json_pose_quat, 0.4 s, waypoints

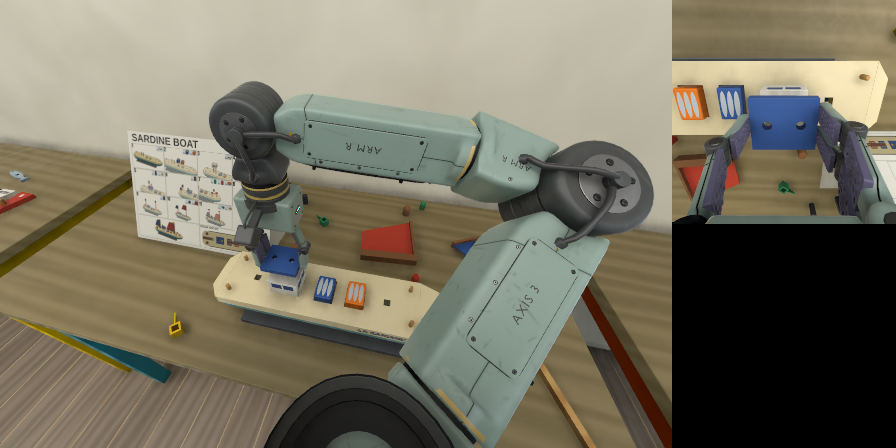R 487 172 981, -1 0 -100, 1 100 0, 67. Base. Head 12 44. Camera 236 17 1334, 70 15 -70, 21 -98 0
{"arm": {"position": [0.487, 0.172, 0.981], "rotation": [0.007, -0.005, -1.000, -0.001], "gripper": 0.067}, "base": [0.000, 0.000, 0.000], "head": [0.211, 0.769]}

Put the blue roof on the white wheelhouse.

{"arm": {"position": [0.487, 0.173, 0.956], "rotation": [0.008, -0.005, -1.000, 0.001], "gripper": 0.058}, "base": [0.001, 0.000, 0.000]}
